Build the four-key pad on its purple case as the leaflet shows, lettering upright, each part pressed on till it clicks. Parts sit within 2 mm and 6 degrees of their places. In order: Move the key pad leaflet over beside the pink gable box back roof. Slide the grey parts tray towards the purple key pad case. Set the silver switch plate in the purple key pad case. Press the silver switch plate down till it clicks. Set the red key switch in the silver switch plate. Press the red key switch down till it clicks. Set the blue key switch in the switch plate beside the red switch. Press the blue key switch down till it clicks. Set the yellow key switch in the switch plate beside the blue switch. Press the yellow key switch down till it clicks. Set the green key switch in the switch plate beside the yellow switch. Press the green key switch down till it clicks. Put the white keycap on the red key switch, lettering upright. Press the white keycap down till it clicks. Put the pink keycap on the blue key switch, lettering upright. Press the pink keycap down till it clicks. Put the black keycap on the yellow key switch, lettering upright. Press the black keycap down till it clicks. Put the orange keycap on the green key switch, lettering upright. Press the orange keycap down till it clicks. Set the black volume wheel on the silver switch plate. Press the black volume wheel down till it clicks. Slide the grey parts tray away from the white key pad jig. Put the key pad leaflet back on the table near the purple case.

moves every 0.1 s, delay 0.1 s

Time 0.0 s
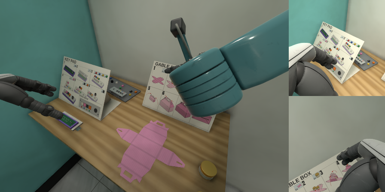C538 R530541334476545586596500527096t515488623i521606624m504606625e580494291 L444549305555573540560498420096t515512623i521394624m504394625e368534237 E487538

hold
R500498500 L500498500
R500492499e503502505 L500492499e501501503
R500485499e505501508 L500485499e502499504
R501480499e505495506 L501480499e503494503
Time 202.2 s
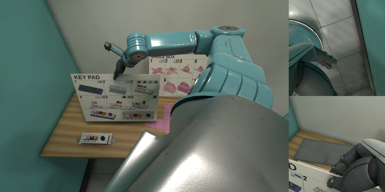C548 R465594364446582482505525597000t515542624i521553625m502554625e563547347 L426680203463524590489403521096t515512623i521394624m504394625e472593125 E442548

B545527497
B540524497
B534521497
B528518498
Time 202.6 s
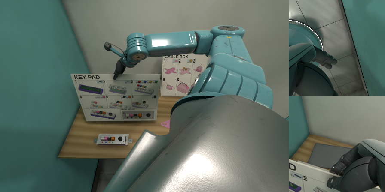C548 R465594364446582483505524597000t515542624i521553625m502554625e563547348 L427680203463524590489403521096t515512623i521394624m504394625e472593125 E442548

Ri498473485m503485492 B522514499
B516510499
B509505499
hold
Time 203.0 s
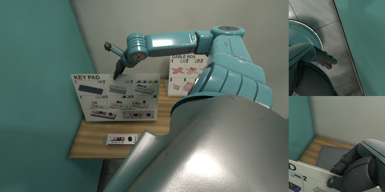C548 R465594364446582483505524597000t515542624i521553625m505554625e563547348 L427680203463524590488403521096t515512623i521394624m504394625e472593125 E442548

hold
hold
hold
hold
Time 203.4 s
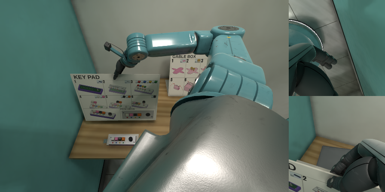C548 R464594364446582483505524597000t515542624i520553625m506554625e562547348 L426680203463524590489403521096t515512623i521394624m504394625e471593125 E442548

hold
hold
R498500499
R496502498
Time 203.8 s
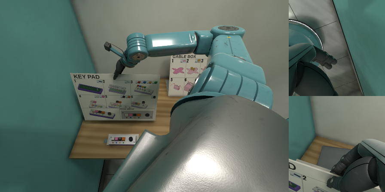C548 R465594364446582483505524597000t515542624i520553625m506554625e563547348 L426680203463524590489403521096t515512623i521394624m504394625e472593125 E442548

R493507496
R491510495500501500500
R490512494
R492513495500501499500
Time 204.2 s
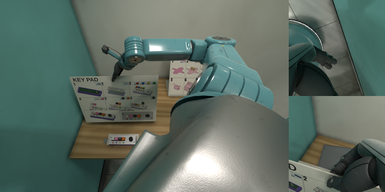C548 R462597362446582483506524597000t515542624i520553625m506554625e560556347 L426680203463524590489403521096t515512623i521394624m504394625e472593125 E442548

R496511497
R499507500
R500504502499500500500t508536479i498474485m499486491
R500503504498500500500
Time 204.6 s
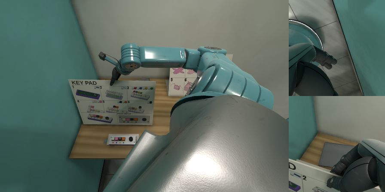C548 R460602361446583483507524597000t515542624i520553625m506554625e557563347 L426680203463524590489403521096t515512623i521394624m504394625e472593125 E442548

R500504508497500500500
R500505512495500500500
R500505516494500500500
R500505517494500501500
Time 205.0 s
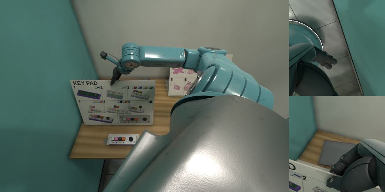C548 R460604364447582479507529596000t516542624i522553625m505554625e557563347 L426680203463524590489403521096t515512623i521394624m504394625e472593125 E442548

R500506518493500501500
R501507519492500500500
R500507518492500500500
R500507517493500500500
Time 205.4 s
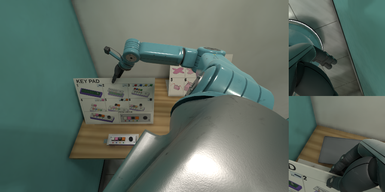C548 R460607372446579470506539592000t516542624i522553625m505554625e556564347 L426680203463524590489403521096t515512623i521394624m504394625e472593125 E442548

R500507515494500500500
R500507512495500500500
R500505509496501499500
R500503505
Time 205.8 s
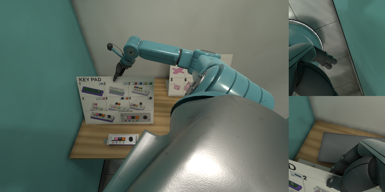C548 R460610378446576463506547588000t516542624i522553625m505554625e553566347 L426680203463524590489403521096t515512623i521394624m504394625e472593125 E442548

R500501502499500500500
hold
hold
Rt506528486i498480490m500489494
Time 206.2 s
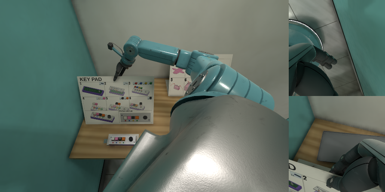C548 R459610380446575461506549587000t516542624i521553625m506554625e551567347 L426680203463524590489403521096t515512623i521394624m504394625e472593125 E442548

R500500500t502510496i499493497m500496498
Rt500499500i501500500m500501500
Rt500499500i501501500
Rt500499500i500501500m500502500
Rt500498500i500502500m500502500
Rt500493500i500505500m500506500
Rt500488500i500512499m499511500
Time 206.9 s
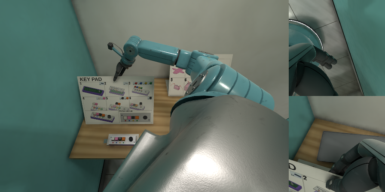C548 R459610380446575461506549587002t516539624i522556626m506558625e551567347 L426680203463524590489403521096t515512623i521394624m504394625e472593125 E442548

Rt500484500i500518498m499515500
Rt500483500i499523497m499517500
Rt500482500i499518500m499518500
Ri499509501m499511500
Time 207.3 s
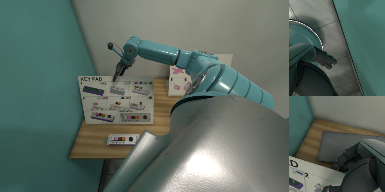C548 R459610380446575461506549587036t515523624i522575624m505574625e551567347 L426680203463524590489403521096t515512623i521394624m504394625e472593125 E442548

Ri500501502m500503500
hold
Rm500499500
hold
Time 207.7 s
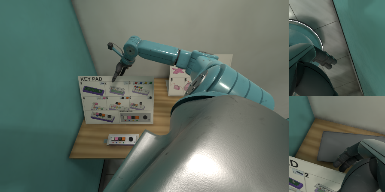C548 R459610380446575461506549587057t515511624i521583626m505583625e551567347 L426680203463524590489403521096t515512623i521394624m504394625e472593125 E442548

R500499501
R501490505
R501478510
R503467513
R506461512
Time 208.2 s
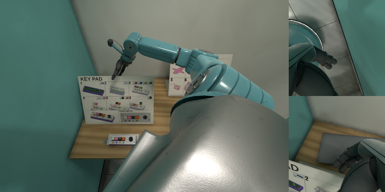C548 R460606382446575462506549587057t515510624i521583626m504583625e551566348 L426680203463524590489403521096t515512623i521394624m504394625e472593125 E442548

R510458508
R514458503
R519462498
R521470495
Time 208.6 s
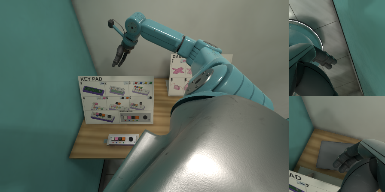C548 R464588385446575462507549587057t515510624i521583626m504583625e552559350 L426680203463524590489403521096t515512623i521394624m504394625e472593125 E442548

R519482495
R514491496
hold
hold
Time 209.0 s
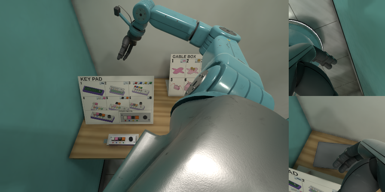C548 R472579383446575462507549587057t515510624i521583626m504583625e561547348 L426680203463524590489403521096t515512623i521394624m504394625e472593125 E442548

hold
hold
hold
hold
R501500500
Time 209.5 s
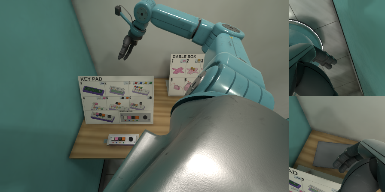C548 R472579383446575461506549587057t515510624i521583626m504583625e561546348 L426680203463524590489403521096t515512623i521394624m504394625e472593125 E442548

hold
hold
hold
hold
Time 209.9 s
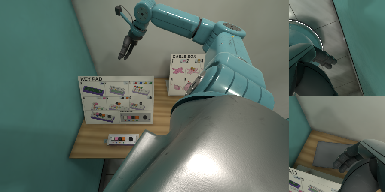C548 R472579383446575462506549587057t515510624i521583626m504583625e562545348 L426680203463524590489403521096t515512623i521394624m504394625e472593125 E442548

hold
hold
hold
hold
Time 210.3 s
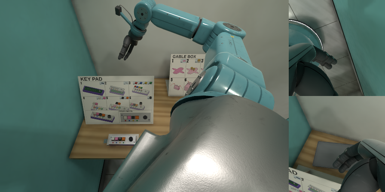C548 R472579383446575461506549587057t515510624i521583626m504583625e562545348 L426680203463524590489403521096t515512623i521394624m504394625e472593125 E442548

hold
hold
hold
hold
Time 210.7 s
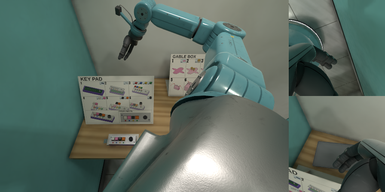C548 R472579383446575461506549587057t515510624i521583626m504583625e562545348 L426680203463524590489403521096t515512623i521394624m504394625e472593125 E442548

done
